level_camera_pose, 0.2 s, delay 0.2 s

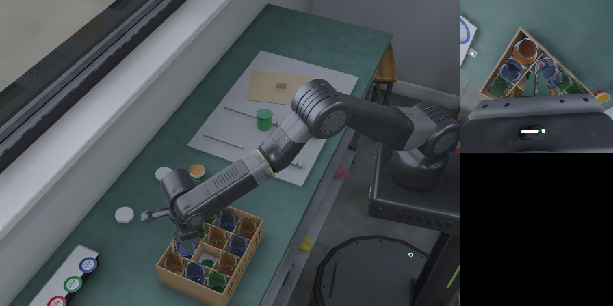R -128 1130 755, 0 100 1, -33 -1 94, 5. Base. Camera 2066, -1 72 69, 100 1 0
R468783439500600501467499594005 B500500500

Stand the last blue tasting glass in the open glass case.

R468791439500600501467499594000
